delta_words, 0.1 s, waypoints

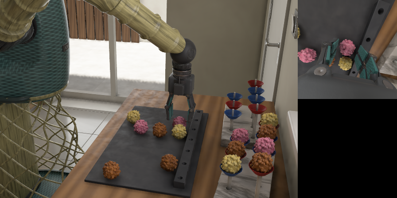R 111 562 1151, 0 100 1, 96 0 -28, 59. Base. Camera 627, 0 40 92, 100 0 0

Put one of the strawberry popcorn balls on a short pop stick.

R left 1 down 18 tipaway 0 B500500500
